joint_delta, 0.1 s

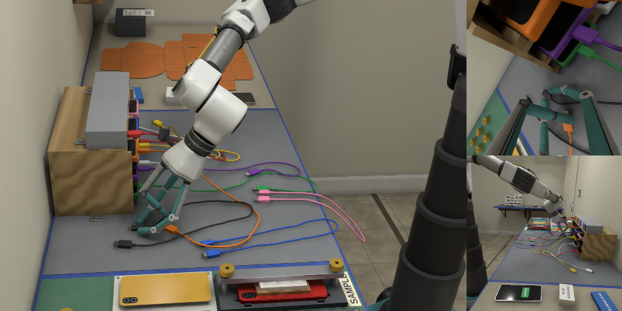R joints 61 27 -81 66 -146 59 69, 736 -160 866, 55 -15 -82, -79 21 -57, 45, tips 0 53 155, 15 8 199, -15 8 199. Torso joints 520. Base. Camera 1068 763 1596, -44 -74 -50, -87 48 5

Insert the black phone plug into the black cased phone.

R495492501483498494501501t500500500i500501500m500501500 B500500500
